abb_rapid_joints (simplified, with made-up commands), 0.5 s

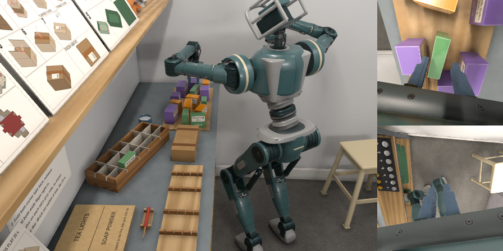R joints 99 64 -74 119 -75 109 73, 369 -275 250, 1 -1 -100, -27 -96 1, 15. L joints 89 39 -88 89 -91 92 3, 510 191 123, 0 0 -100, 73 68 0, 42. Torso joints 333. Base. Camera -1227 1102 943, 78 -39 -49, -46 -89 -3
T_ROB_R: MoveAbsJ [98.7,64.3,-74.0,118.7,-75.4,109.1,73.1], v10, fine, tool0;
T_ROB_R: g_MoveTo 14.8;
T_ROB_L: MoveAbsJ [88.8,39.1,-87.6,89.4,-90.9,91.8,3.5], v10, fine, tool0;
T_ROB_L: g_MoveTo 41.8;
Set_torso [333.1];
Set_base [0.0,0.0,0.0];

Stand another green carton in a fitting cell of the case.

T_ROB_L: MoveAbsJ [88.6,37.6,-87.7,87.8,-91.4,91.4,3.5], v20, fine, tool0;
Set_base [-0.2,0.1,0.0];
